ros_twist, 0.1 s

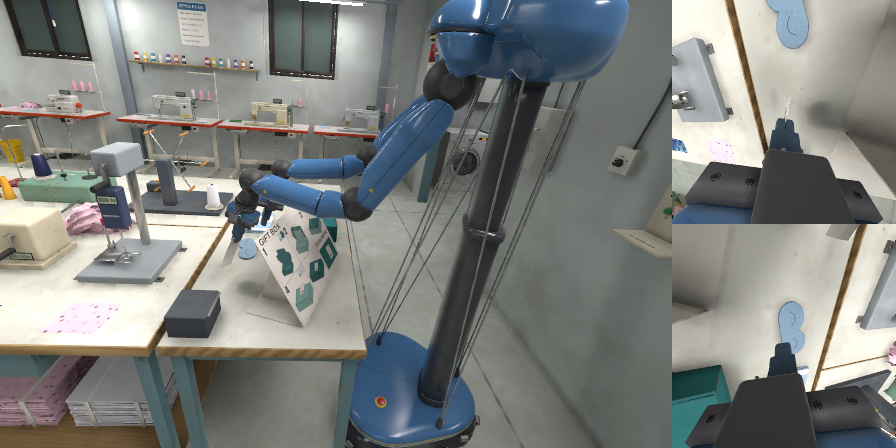R 648 67 953, 31 8 -95, 77 56 30, 0. L 648 245 972, 33 -2 -94, -94 1 -33, 0. Base. Camera 92 1014 1487, 24 -86 -44, -95 -30 7

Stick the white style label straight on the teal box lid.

right_twist: {linear: {x: 0.000, y: 0.000, z: 0.000}, angular: {x: 0.00, y: 0.00, z: 0.00}}
right_gripper: {position: 0.000}
left_twist: {linear: {x: 0.000, y: 0.000, z: 0.000}, angular: {x: 0.00, y: 0.00, z: 0.00}}
left_gripper: {position: 0.000}
cmd_vel: {linear: {x: 0.000, y: -0.057}, angular: {z: 0.00}}
